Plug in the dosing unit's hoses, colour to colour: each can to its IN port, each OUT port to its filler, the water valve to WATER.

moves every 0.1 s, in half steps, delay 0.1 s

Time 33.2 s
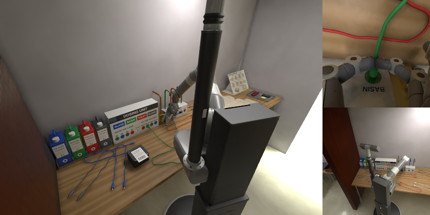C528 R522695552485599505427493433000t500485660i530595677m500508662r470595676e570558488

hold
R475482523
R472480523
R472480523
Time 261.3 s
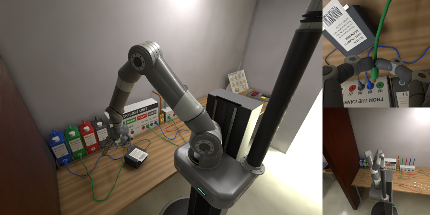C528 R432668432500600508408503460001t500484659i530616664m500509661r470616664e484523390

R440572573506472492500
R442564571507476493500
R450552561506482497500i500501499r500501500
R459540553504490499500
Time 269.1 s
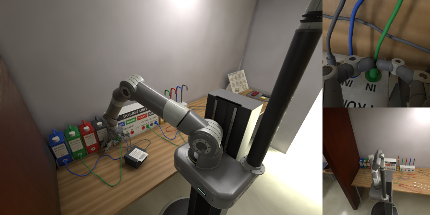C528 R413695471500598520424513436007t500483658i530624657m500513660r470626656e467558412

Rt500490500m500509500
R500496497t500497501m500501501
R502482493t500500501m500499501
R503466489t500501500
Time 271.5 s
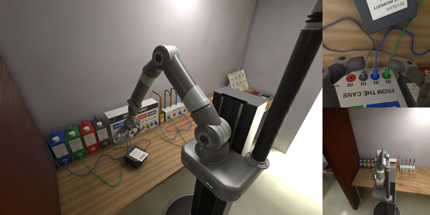C528 R443672459482598500421486440038t500468658i530625657m500530660r470625657e508526424

B443500500
B438500500
B435500500
B433500500
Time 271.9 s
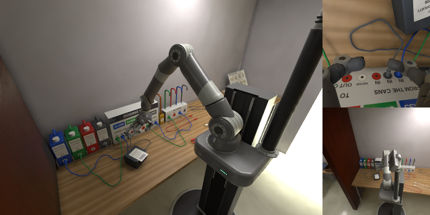C528 R465672475482598500421486440038t500468658i530625657m500530660r470625657e528526439

R500500500 B433500500
B433500500
B433500500
B436500500
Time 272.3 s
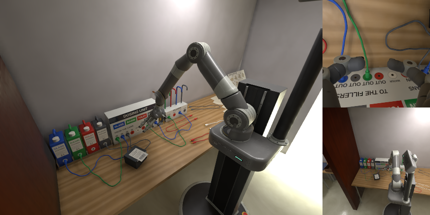C528 R489672493482598500421485440038t500468658i530625657m500530660r470625657e552527457

B441500500
B445500500
B451500501
B457500501
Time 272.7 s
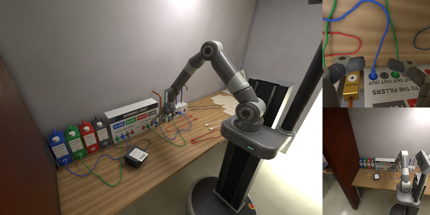C528 R511672509482598500421485440038t500468658i530625657m500530660r470625657e574527474

B465500500
B473500500
B482500500
B490500500
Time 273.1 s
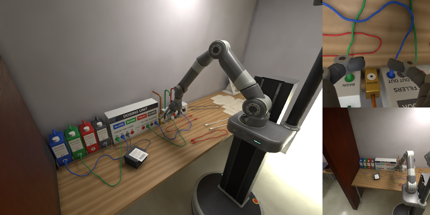C528 R523672518482598500421485440038t500468658i530625657m500530660r470625657e587527483

hold
hold
hold
hold
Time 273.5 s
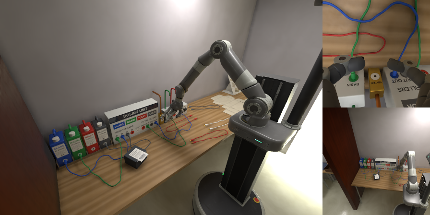C528 R526672520482598500421485440038t500468658i530625657m500530660r470625657e589527485

hold
hold
R512502489500486500500
R527506479501472499500
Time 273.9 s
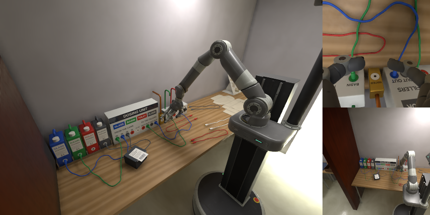C528 R526672520482598500421485440038t500468658i530625657m500530660r470625657e589527485

R543510470501458499500
R550512460502444496500
R558514456503436497500
R562514452503434497500
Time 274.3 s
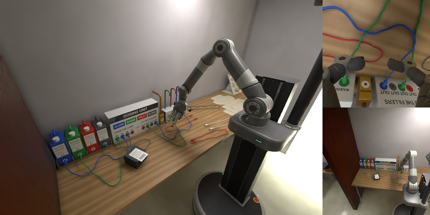C528 R533674515484599496439487422038t500468658i530625657m500530660r470625657e594525487

R563514451503432497500
R561516451503432497500
R562516452503434497500
R563514451503434497500
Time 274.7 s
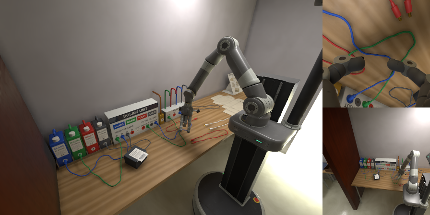C528 R548677503489599492493491401038t500468658i530625657m500530660r470625657e601523490

R563514451503432500500
R560518454503436500500
R547538463501450499500
R531556475501466499500
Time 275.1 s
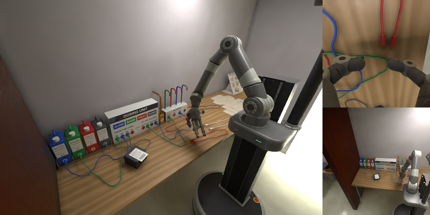C528 R561680493494599490538493408038t500468658i530625657m500530660r470625657e605521490

R515556487501482499500
R504542496
R501522499500500500500
hold
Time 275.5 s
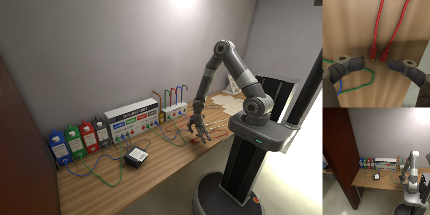C528 R567691488496599490559494419038t500468658i530625657m500530660r470625657e597528493

hold
hold
R499516501497506497500t500504500m500496500
R500534503492510494500t500505500m500495500
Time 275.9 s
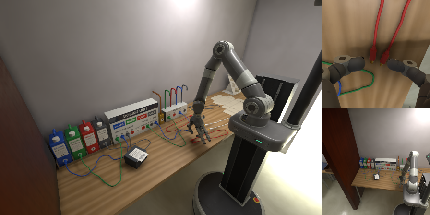C528 R567693488496599490558494419038t500468658i530625657m500530660r470625657e596529494

R500542503490512495500
R501542501493512495500t500503500m500495500
R500538500t500503500m500495500
R500532500499502499500m500495500
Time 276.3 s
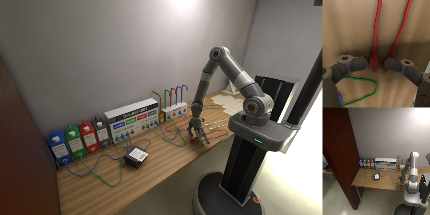C528 R567701489499599484551487415029t500473658i530625657m500525660r470625657e594538501

R501518501t500503500m500495500
Rt500504500m500495500
Rm500495500
Rt500503500m500495500
